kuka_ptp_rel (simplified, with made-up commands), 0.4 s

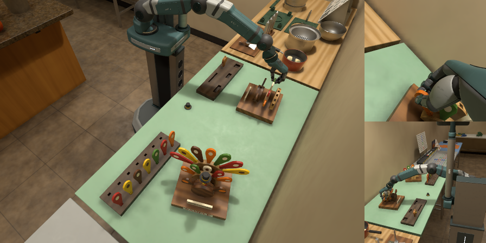R joints -96 65 49 27 3, -43 773 117, -3 1 -100, -7 100 2, 2, tips 16 37 124, 21 54 125, 4 54 126. Torso joints 728. Base. Camera 988 799 920, -52 -31 -80, -52 86 1

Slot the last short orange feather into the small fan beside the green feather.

PTP_REL {A1 0.46, A2 0.29, A3 0.13, A4 -0.41, A5 0.02}
GRIP(0.0)
